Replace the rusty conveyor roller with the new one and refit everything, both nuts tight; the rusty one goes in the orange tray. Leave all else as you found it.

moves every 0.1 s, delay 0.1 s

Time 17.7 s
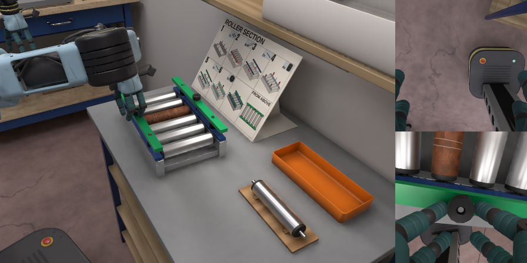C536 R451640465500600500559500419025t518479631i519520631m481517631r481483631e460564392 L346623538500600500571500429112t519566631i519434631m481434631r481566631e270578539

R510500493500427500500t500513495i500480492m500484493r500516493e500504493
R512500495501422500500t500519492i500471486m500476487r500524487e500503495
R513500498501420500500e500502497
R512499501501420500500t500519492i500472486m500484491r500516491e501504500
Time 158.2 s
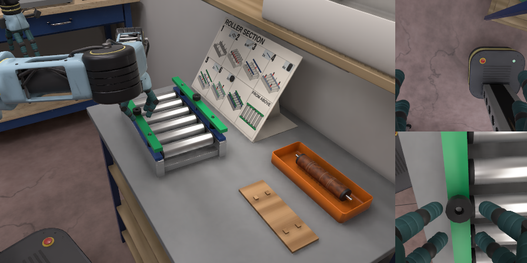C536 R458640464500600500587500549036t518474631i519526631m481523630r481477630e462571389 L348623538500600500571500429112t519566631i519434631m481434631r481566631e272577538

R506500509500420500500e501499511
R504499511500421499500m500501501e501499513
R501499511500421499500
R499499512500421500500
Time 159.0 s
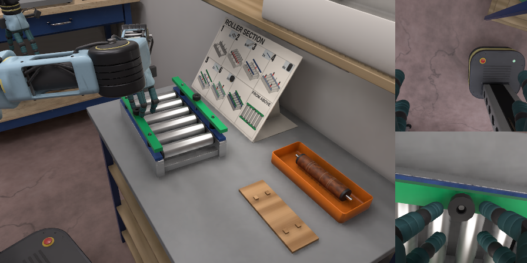C536 R459640471500600500434500575035t518475631i519526631m481525631r481475631e463571396 L348623538500600500571500429112t519566631i519434631m481434631r481566631e272577538

R488499504500421500500
R487499501500421500500
R487500498500420500500e500500502
R487500495500420500500
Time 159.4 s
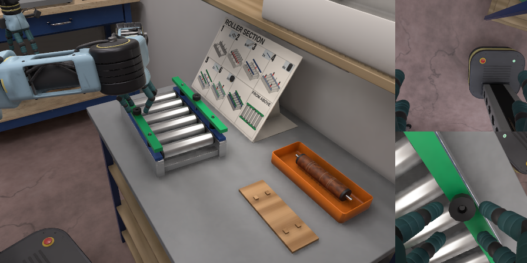C536 R456640473500600500400500507035t518475631i519526631m481525631r481475631e463571398 L348623538500600500571500429112t519566631i519434631m481434631r481566631e272578538

R488500493500421500500
R490500491500421500500
R493500490500425500500e500501492
R496499491500445500500
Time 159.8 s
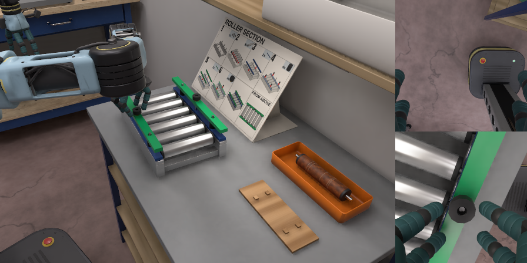C536 R451640471500600500441500419035t518475631i519526631m481525631r481475631e463572397 L347623538500600500571500429112t519566631i519434631m481434631r481566631e272577538

hold
hold
R499500499
hold
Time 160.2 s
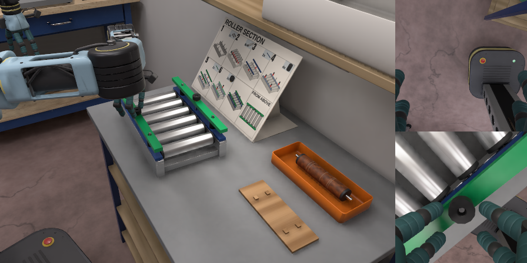C536 R451640470501600500474500403035t518475631i519526631m481525631r481475631e463572395 L348623538500600500571500429112t519566631i519434631m481434631r481566631e272577538

hold
Rt500511500i500488500m500489500r500511501
Rt500504499i500494498m500493498r500505499
Rt500503500i500496500m500496500r500503500
Ri500500499m500495500r500505500
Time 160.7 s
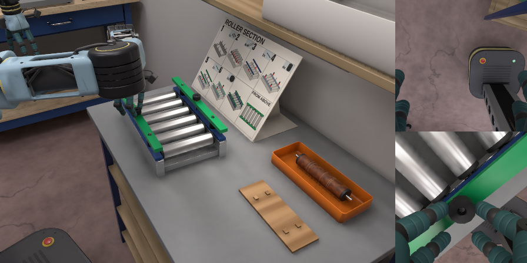C536 R451640470500600500474500403025t518480631i519521631m481519631r481481631e463572395 L348623538500600500571500429112t519566631i519434631m481434631r481566631e272577538

R500499501500513500500t500499500r500504500
R502499505500537500500r500504500
R505499508500559500500t500504499i500493499m500495498r500505498
R508500508500573500500t500511497i500484495m500487494r500513495e500498509
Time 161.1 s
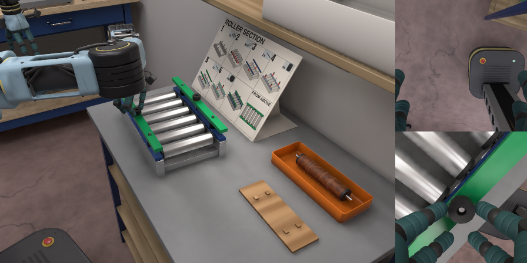C536 R451640470500600500454500411026t518479631i519522631m481515631r481484631e463572396 L348623538500600500571500429112t519566631i519434631m481434631r481566631e272577538

R509500507501578500500t500516494i500477490m500480489r500520490e500498506
R511499505501580500500i500477490m500482491r500517491e500497504
R512499503501580500500t500514495i500476490r500513494e500499501
R512499500500580500500e500499500
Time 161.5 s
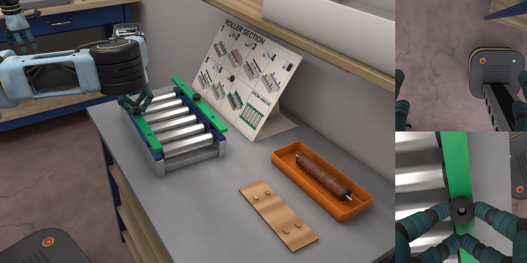C536 R454640473500600500403500477019t518483630i519519630m481505626r481494627e463571398 L348623538500600500571500429112t519566631i519434631m481434631r481566631e272577538

R512499498500579499500e500499497
R511499495500580499500e500499495
R510499492500580499500e499497494
R509499490500580500500e499497492
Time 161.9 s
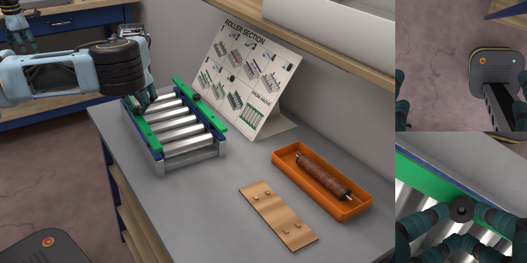C536 R458640472500600500415500552019t518483630i519518630m481505627r481494627e463571397 L348623537500600500571500429112t519566631i519434631m481434631r481566631e272577538

R506499489500580500500e499498490
R504499488501580500500e499499488
R501500487501580500500e499499488
R498500487501580500500
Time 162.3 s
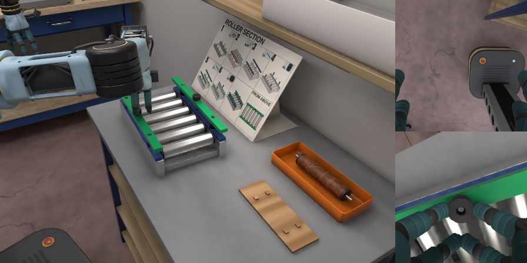C536 R460640469500600500488500599019t518483630i519518630m481505627r481494627e463570394 L347623538500600500571500429112t519566631i519434631m481434631r481566631e272577538

R495500488500580500500
R493500490500580500500
R491500491500580500500e499499493
R490499494500580500500e499497496
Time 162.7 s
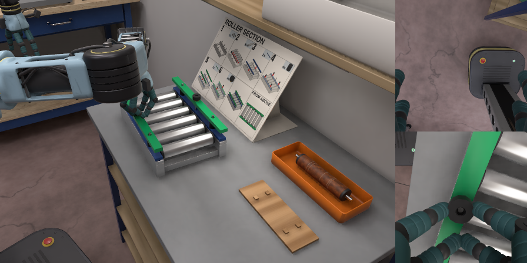C536 R458640465500600500577500563019t518482630i519517630m481505627r481494627e462571390 L347623538500600500571500429112t519566631i519434631m481434631r481566631e272577538

R488499496500580500500e499495500
R488500499500580500500e500497502
R488500502500580500500t500516494i500479491e500496506
R489500505500580500500
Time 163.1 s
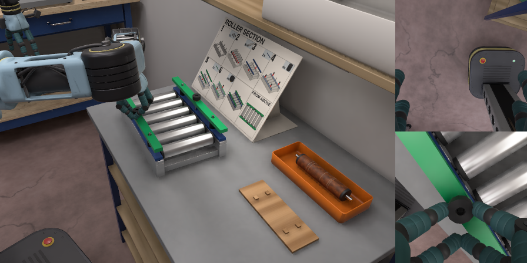C536 R455640464500600500600500490019t518482631i519517630m481505627r481494627e462570389 L347623538500600500571500429112t519566631i519434631m481434631r481566631e272577538

R491500505500566500500
R495500504500543500500
hold
hold
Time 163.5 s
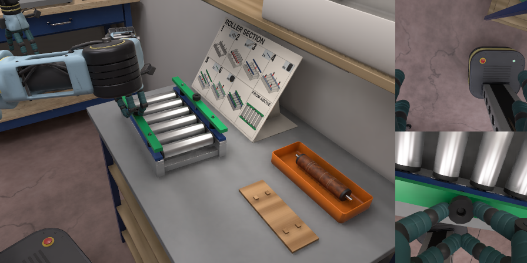C536 R452640465500600500563500422019t518482630i519518630m481505627r481494627e462569391 L347623538500600500571500429112t519566631i519434631m481434631r481566631e272577538

hold
hold
R500500498500497499500t501512495i500483493m500490495r500509495
R501500498500492499500t500504499i500494499m500497499r500503499
R503499496500471500500t500499500i500501500m500501500r500499500
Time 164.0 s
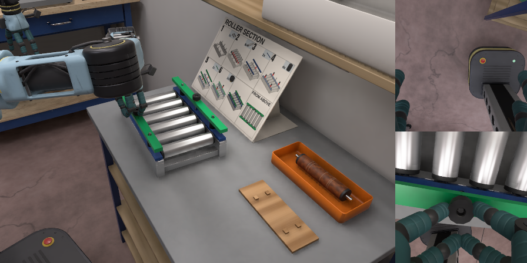C536 R452640466500600500560500420019t518482630i519518630m481505627r481494627e462569392 L347623538500600500571500429112t519566631i519434631m481434631r481566631e272577538

R507499494500449500500t500497500i500503500m500503500r500497500e500502493
R510500493500431500500t500495500i500505500m500505500r500495500e499501494
R511500494500424500500t500492500i500508500m500513502r500487502e499500495
R511500497500422500500t500492500i500505500m500514503r500486503e500503496
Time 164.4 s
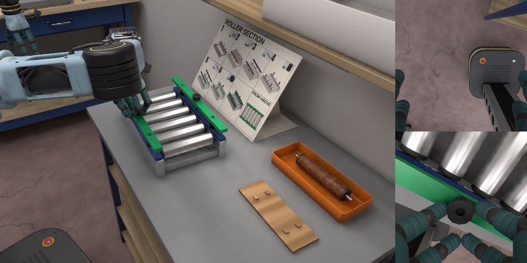C536 R453640464500600500589499454026t518479631i519521631m481508627r481491628e462570390 L348623538500600500571500429112t519566631i519434631m481434631r481566631e272577538

R512499500500421500500t500496500i500502500m500513503r500488502e500501501
R512500503500420500500t500501500r500492501
R511500505500420500500m500505501
R509499508500420500500
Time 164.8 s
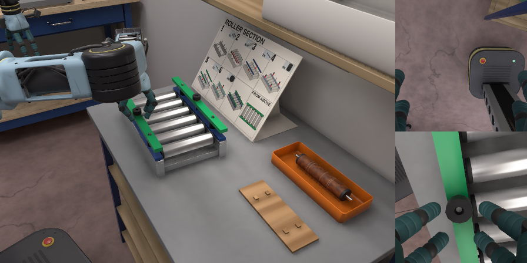C536 R457640464500600500592500540037t518472631i519526631m481523630r481477630e462570389 L348623538500600500571500429112t519566631i519434631m481434631r481566631e272577538

R506499510500421500500r500499501e502502511
R504500511500421500500r500499501e501498513
R501500512500421500500
R499500511500421499500
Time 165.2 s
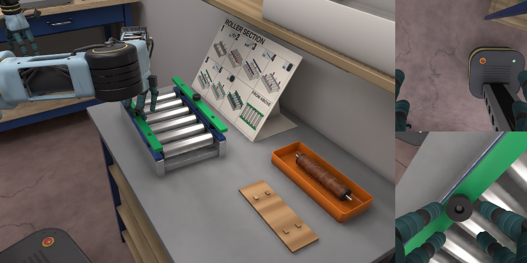C536 R460640467500600500527500596035t518474631i519526631m481525631r481475631e463571392 L348623538500600500571500429112t519566631i519434631m481434631r481566631e272577538

R496499511500421499500
R493499510500421500500e501500512
R491499508500421500500e501500510
R489499507500421500500e500498510
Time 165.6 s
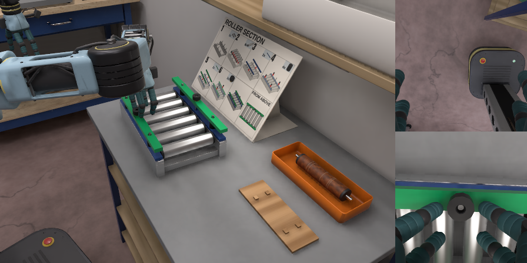C536 R459640471500600500442500582035t518474631i519526631m481525631r481474631e463571396 L348623538500600500571500429112t519566631i519434631m481434631r481566631e272578538

R488500504500420500500e500500508
R487500501500420500500e500501504
R487499498500421500500e500501502
R487500496500421500500e500501499
